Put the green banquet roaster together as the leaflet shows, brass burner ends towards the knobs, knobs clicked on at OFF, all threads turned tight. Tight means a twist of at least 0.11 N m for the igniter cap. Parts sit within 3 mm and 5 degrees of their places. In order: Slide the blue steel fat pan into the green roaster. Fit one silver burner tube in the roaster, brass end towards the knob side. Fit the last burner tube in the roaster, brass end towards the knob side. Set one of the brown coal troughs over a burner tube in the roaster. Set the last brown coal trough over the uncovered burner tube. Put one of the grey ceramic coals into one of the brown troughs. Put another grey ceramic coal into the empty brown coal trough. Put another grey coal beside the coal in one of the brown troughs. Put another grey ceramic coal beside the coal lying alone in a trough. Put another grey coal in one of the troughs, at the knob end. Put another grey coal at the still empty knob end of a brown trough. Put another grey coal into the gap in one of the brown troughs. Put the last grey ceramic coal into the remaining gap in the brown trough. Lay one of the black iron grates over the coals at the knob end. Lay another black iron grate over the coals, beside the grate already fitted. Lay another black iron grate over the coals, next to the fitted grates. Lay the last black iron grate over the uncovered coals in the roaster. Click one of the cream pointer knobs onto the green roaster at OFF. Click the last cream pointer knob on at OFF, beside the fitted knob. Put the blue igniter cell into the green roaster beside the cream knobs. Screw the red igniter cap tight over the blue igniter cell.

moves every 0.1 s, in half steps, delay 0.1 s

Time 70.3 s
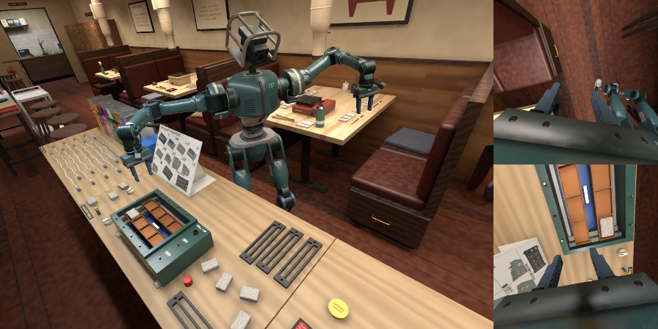C532 R372643478499600499429499429052e371595553 L646628560508600494405506468058e619567635

R557434561e498488539 L582574552497498492500
R551444555e501472535 L584574551497500492500e499500503
R537460541e503466527 L579568547497500495500e510516496
R525474525e502472515 L569560542498500497500e512524497
R515486512e503478508 L550544530498500497500
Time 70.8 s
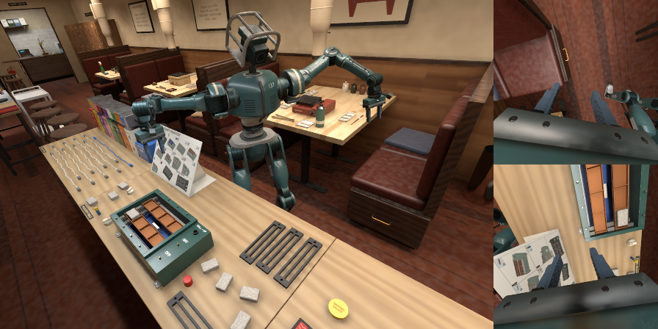C532 R386627493499600499429499430052e371591564 L668647575513599491406510467058e618568636

R506494506e502484503 L530528519
L515514509
R502500499 L508508505501498497500
L504504502
L500500500500500500500
